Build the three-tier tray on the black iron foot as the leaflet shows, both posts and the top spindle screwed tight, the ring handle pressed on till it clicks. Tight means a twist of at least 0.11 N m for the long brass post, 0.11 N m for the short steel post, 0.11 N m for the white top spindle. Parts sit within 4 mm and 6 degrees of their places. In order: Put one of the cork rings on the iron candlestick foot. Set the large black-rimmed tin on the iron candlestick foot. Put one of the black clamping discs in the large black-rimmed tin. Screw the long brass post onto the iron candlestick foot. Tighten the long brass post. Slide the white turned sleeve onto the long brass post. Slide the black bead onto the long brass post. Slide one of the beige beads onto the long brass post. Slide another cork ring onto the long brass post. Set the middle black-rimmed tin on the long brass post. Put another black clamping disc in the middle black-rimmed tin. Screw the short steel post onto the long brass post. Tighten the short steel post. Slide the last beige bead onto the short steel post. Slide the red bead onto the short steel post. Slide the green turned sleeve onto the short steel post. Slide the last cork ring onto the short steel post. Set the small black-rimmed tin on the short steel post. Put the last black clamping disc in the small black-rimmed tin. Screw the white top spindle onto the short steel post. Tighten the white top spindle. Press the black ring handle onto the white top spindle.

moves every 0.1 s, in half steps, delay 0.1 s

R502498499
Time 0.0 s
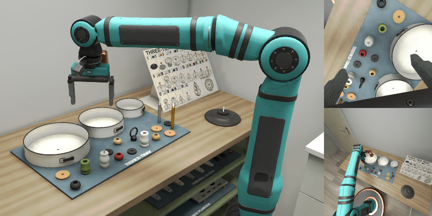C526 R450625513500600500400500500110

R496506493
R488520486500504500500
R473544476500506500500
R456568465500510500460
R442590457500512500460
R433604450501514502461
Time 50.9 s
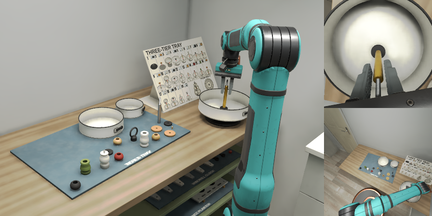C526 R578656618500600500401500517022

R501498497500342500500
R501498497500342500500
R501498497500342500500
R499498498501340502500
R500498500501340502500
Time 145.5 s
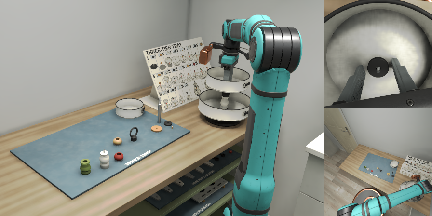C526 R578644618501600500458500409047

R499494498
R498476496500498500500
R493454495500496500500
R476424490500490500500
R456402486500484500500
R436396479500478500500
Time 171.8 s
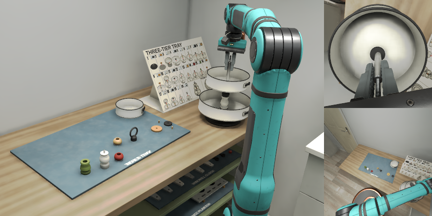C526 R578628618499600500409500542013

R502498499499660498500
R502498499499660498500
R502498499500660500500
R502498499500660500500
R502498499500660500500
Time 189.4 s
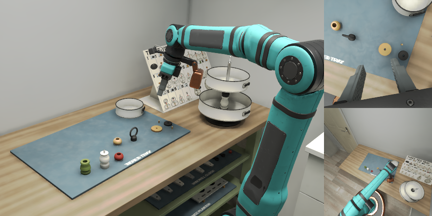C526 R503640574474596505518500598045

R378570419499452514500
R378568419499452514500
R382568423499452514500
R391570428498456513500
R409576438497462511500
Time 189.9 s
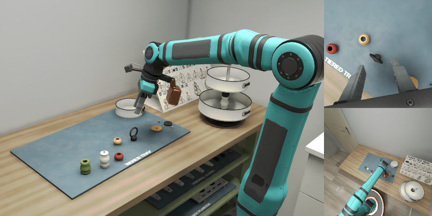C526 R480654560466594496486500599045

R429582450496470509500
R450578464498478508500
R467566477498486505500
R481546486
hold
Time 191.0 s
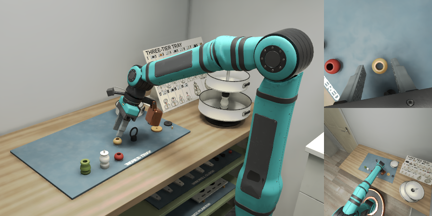C526 R465672550462591486466500594045

R501538497
R502548499
R502548499
R502542499
R502528499
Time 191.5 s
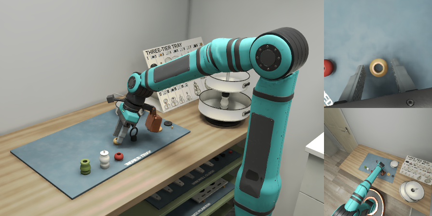C526 R465680550462591486466500594045

hold
hold
hold
hold
R501498497500500500460
R501498497500500500460
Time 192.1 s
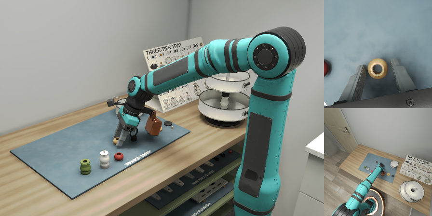C526 R465682550462591486466500594045

R501498497500500500460
hold
R502494499
R503476501
R505452502
R511416503
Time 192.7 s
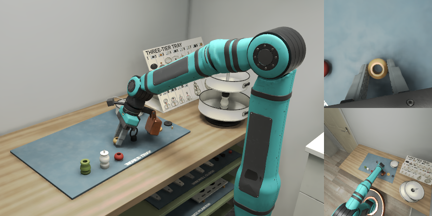C526 R465681550462591486466500594032

R516390507
R526380513500498500500
R537384521
R560396533500496500500
R582404549
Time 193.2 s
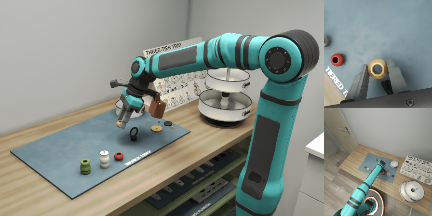C526 R469662552462592486465500594032

R604410559500496500500
R615410567500496500500
R618410569500494500500
R618410569500494500500
R619412571500494500500
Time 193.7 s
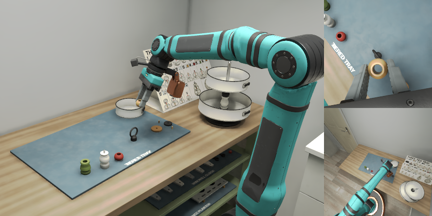C526 R488645564462591485463500593032

R621412570
R621412570500494500500
R621412570
R621412570501494497500
R619412571501494497500
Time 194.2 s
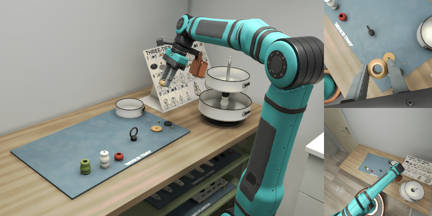C526 R510629577462591483459500591032

R619410571
R619412571500494500500
R622416572
R625422573500494500500
R628436575500494500500
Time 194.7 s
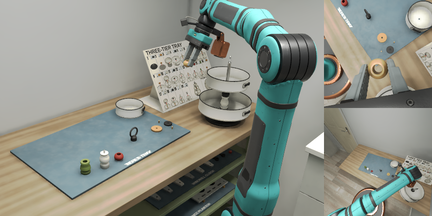C526 R532613591463591482457500590032

R633450580
R637464582500494500500
R640470583499494498500
R640474583501492497500
R637478582
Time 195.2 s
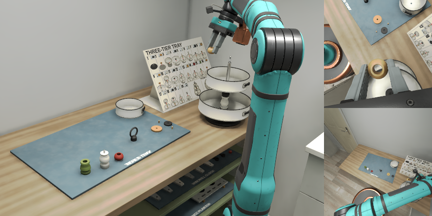C526 R557604605463591481453500588032

R627488576500494500500
R615498567
R591508553500496500500
R564512538
R538510523
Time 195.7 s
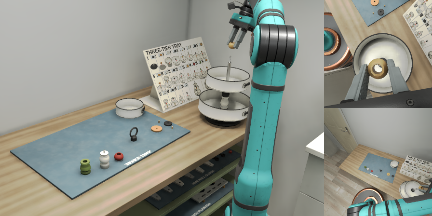C526 R579603618464591480451500587032

hold
hold
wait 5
R496498497
hold
hold
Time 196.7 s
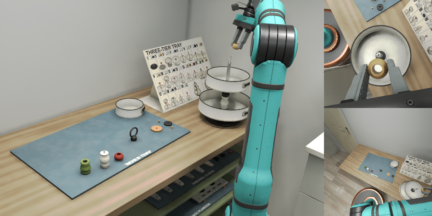C526 R583604621465591480450500587032

R486506492
R475518484
R468532479
R468542479
R477552483
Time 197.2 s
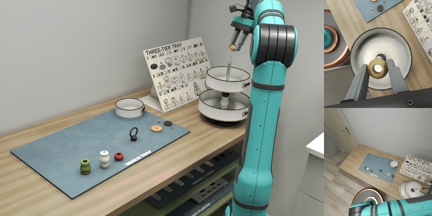C526 R580606619465591480450500587032

R486556492
R494550494
R498542496
R499534498
R499536498
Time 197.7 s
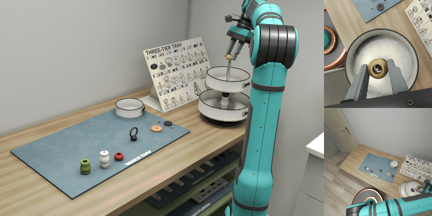C526 R577616618464591479450500587032

R499552498
R499572498
R499592498
R499600498
R499592498
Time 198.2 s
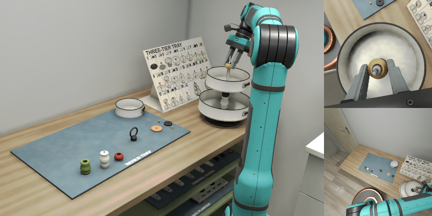C526 R577626618465591479450500587032

R499576498
R499548498
hold
hold
hold
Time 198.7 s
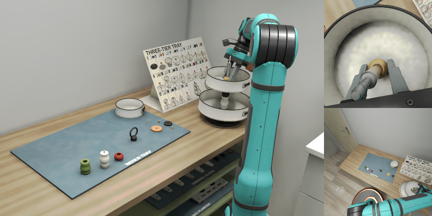C526 R577640618464591479450500587032

hold
R499498498500500500513
hold
hold
hold
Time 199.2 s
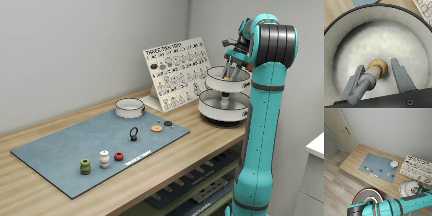C526 R577641618465591479450500587045

R499494498
R499478498
R498456496
R497420495
R494390494
R492366490
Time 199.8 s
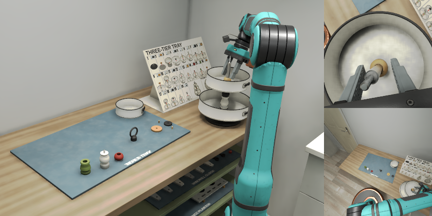C526 R577634617465591480450500587045

R490354490
R489358488
R484374484
R472404474
R457438460
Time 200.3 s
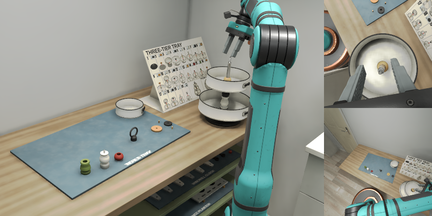C526 R575609616465591480450500587045

R431470438
R413494420
R395508405
R388516397
R385518395
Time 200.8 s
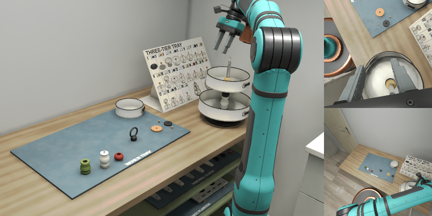C526 R561605604465591480450500587045

R386524396
R388538400
R392554404
R396568407
R399578408
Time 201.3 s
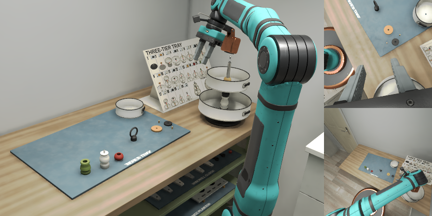C526 R539611585465591479450500587045

R401582408
R401584408
R402584410
R402584410
R401584411
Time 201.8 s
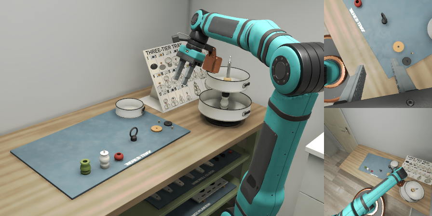C526 R521627569465591479450500587045

R401584411
R401586411
R400586409
R401586408
R401584408
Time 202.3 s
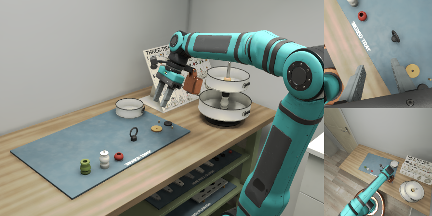C526 R502643553465591479450500587045

R402584410
R401584411
R401584411
R401582413
R409576418
